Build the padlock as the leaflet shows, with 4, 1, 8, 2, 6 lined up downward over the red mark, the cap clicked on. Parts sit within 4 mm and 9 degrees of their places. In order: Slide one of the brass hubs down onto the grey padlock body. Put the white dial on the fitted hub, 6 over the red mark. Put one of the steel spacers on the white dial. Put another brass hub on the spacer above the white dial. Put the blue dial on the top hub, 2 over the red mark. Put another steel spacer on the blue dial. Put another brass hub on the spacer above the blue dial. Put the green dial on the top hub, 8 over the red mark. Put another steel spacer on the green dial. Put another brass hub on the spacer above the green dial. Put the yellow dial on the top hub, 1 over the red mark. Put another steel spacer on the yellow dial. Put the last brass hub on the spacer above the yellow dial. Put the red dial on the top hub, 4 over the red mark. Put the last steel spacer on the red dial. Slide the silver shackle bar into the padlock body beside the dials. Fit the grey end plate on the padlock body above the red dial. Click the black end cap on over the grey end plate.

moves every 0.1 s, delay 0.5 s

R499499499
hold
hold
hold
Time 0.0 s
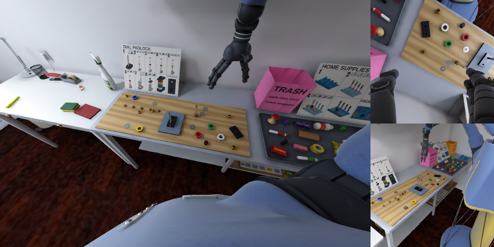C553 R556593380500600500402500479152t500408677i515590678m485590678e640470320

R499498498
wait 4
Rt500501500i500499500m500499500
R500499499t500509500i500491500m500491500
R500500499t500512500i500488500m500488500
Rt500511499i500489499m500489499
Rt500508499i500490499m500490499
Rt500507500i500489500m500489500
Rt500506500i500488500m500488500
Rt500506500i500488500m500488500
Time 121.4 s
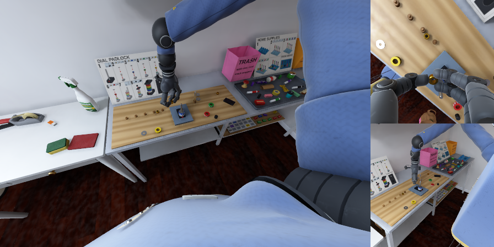C553 R487630383499600500553500585008t500482659i515511660m485515660e586493366

R499499499500500499500
hold
hold
hold
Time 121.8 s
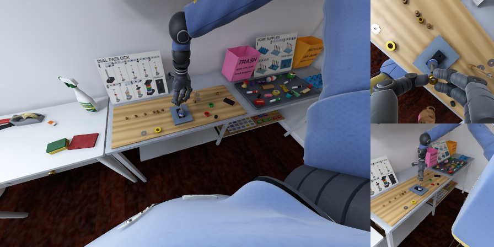C553 R499627381499600500553501585008t500482659i515511660m485515660e595492363

hold
R498499498
hold
hold
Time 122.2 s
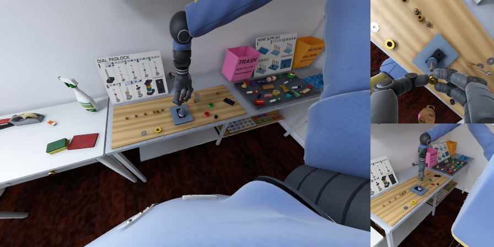C553 R499627381500600500553500585008t500482659i515511660m485515660e595492363

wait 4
R495503500
R491508501e490506506
R492511501e490506506
R495509500
R498507499
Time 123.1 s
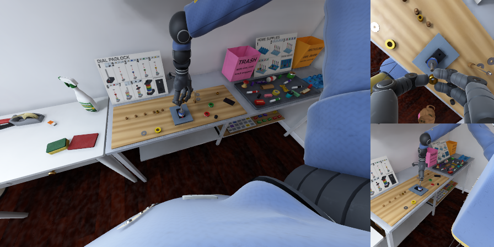C553 R499627381500600500553500585008t500482659i515511660m485515660e595492363

R499505499
hold
hold
hold
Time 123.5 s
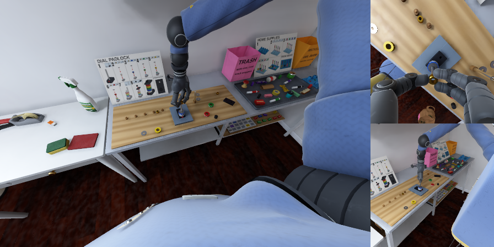C553 R496631382500600499553500585008t500482659i515511660m485515660e591493365

R499506499
R499513499
R499522499
R499525499
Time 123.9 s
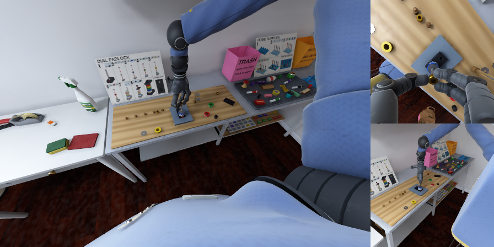C553 R496633382500600499553500585008t500482659i515511660m485515660e590495366

R500524498
R500517498
R500511498
R499506499t500501500m500498499
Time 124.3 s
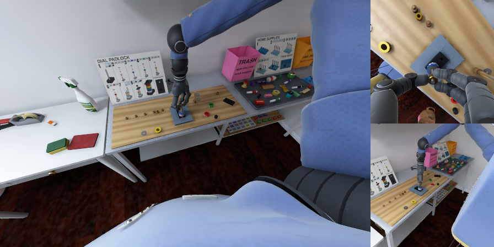C553 R496638382500600499553500585008t500482659i515511660m485515660e589498368

R499503499i500499500m500499500
Rt500499500i500501500m500501500
Rt500498500i500502500m500502500
Rt500496500i500504500m500504500
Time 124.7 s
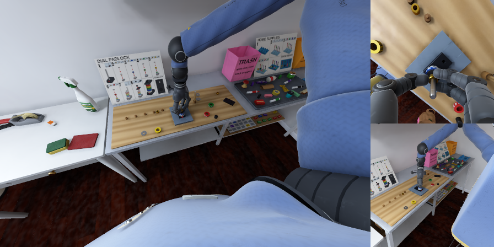C553 R496647382500600499553500585008t500482659i515511660m485515660e588504371

Rt500495500i500505500m500505500
Ri500508500
Rm500503500
Rt500501500m500502500
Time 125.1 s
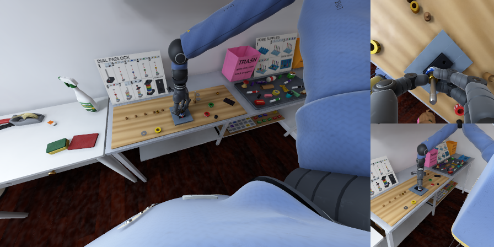C553 R496648382500600500553500585011t500481659i515512660m485516660e588504371

Rm500502500
Rm500501500
hold
Rm500499500
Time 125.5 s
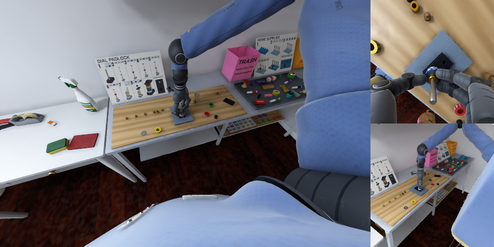C553 R496648382500600500553500585021t500476659i515519660m485521660e588505371

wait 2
R500490499e501494497
R500480499e503487494
R499467499e506481490
R499459499t500496500i500504500m500504500e509478488
R501461500500501500500t500490500i500511500m500510500
R505470502i500510500
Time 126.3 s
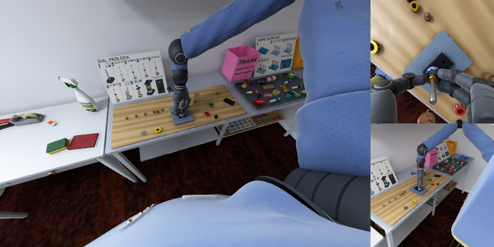C553 R496648382500600500553500585020t500478659i515520660m485521660e588503371

R515487507500503499500
R526501512500505499500
R535513517500507500500e529513497
R540518519500508500500e538526499
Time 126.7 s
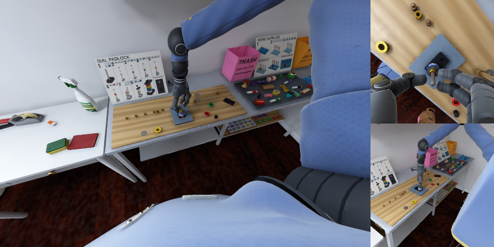C553 R496634382500600500553500585024t500476659i515522660m485523660e592494366

R543519520500510500500e542536499
R543520519500511500500
R543520520500511499500
R543520520501511499500e534527494
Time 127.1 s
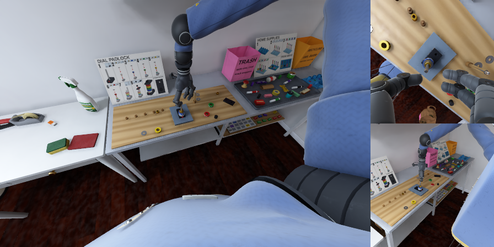C553 R504631386500600500557500582040t500468659i515531660m485531660e601495363

R542519519501510499500e538534493
R542519519501509500500
R538518517500508500500
R531515515501506499500
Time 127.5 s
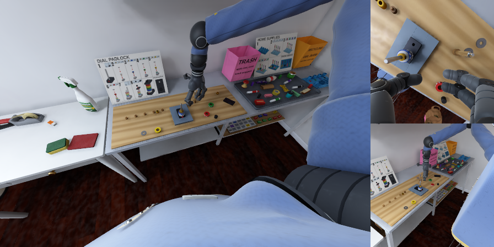C553 R522639394499600499569501573041t500468659i515531660m485531660e616507361

R521512510501503499500
R512509505
R505504501
hold
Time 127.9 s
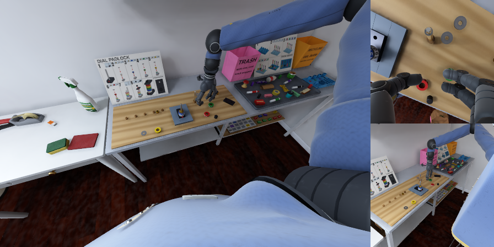C553 R540648403499600499578501562041t500468659i515531660m485531660e630518358

hold
hold
hold
hold
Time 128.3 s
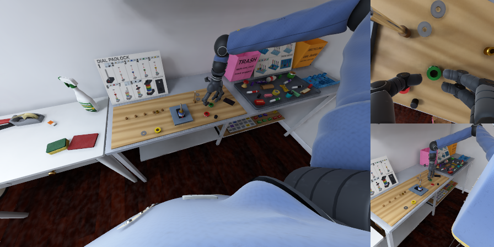C553 R548653407500600499581501559041t500468659i515531660m485531660e633521357

hold
R499505499
R498511499
R498514500
R498513500
R499510499
R499505498
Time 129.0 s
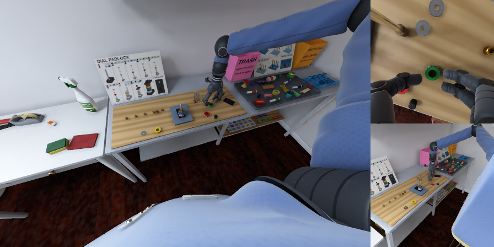C553 R548654407500600500581500559041t500468659i515531660m485531660e633522357

hold
hold
Rt500507500i500495500m500495500
hold
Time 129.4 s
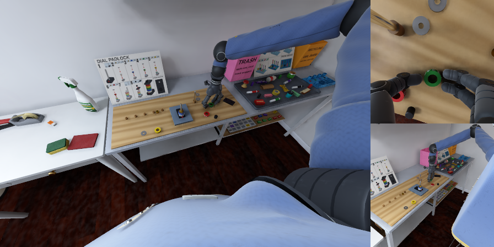C553 R548660407500600500581500559041t500468659i515531660m485531660e632525359

Ri500495500m500495500
Ri500495500m500495500
Rt500497499i500495500m500495500
Ri500499500m500501500
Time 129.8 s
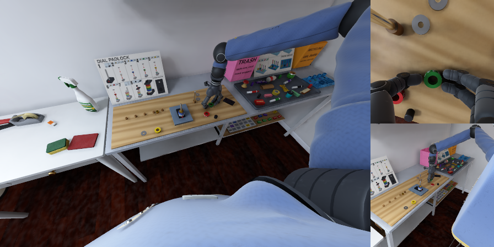C553 R548660408500600500581500559039t500469659i515531660m485530660e632525359

Rt500500499m500500499
Rt500503499i500499499m500499499
R500496499t500504499m500497499e499498500
R500490499i500498500
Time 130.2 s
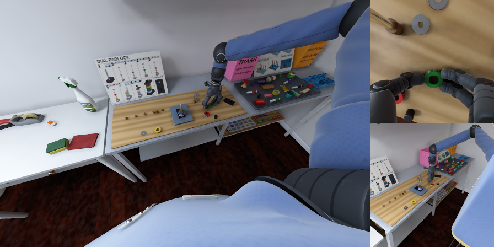C553 R548660407500600500581500559029t500473659i515525660m485525660e632525359

R494481496500501500500
R486471491500502500500i500498500m500498500
R476465485500504500500
R467464480500505499500i500497499e485481504
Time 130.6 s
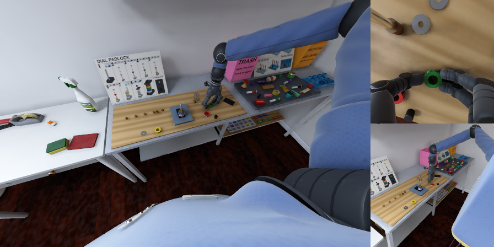C553 R548660407500600500581500559029t500473658i515525659m485525659e632525359

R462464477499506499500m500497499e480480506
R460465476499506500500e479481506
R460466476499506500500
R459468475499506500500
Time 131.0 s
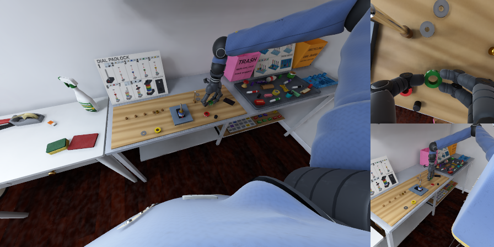C553 R543650404499600500582500557028t500473658i515525660m485524660e631520358

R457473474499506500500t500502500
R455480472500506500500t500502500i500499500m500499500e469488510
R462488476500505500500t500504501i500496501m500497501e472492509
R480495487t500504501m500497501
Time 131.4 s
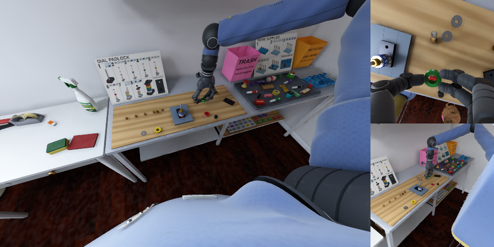C553 R527636395500600500587500549025t500475658i515523659m485522659e622511360

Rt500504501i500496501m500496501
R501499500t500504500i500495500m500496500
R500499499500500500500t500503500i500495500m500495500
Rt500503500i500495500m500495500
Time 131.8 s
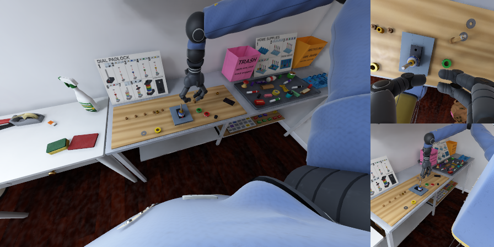C553 R510628384500600501591499542021t500477658i515521659m485521659e610505364

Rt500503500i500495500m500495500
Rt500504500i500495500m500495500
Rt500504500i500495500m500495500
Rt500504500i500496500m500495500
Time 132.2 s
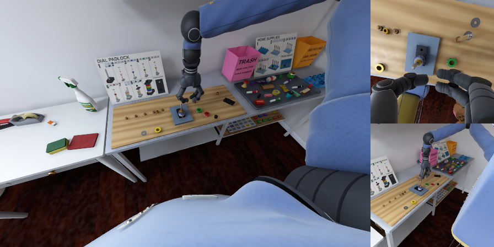C553 R509628384500600500591500541011t500482658i515515660m485516660e609504364

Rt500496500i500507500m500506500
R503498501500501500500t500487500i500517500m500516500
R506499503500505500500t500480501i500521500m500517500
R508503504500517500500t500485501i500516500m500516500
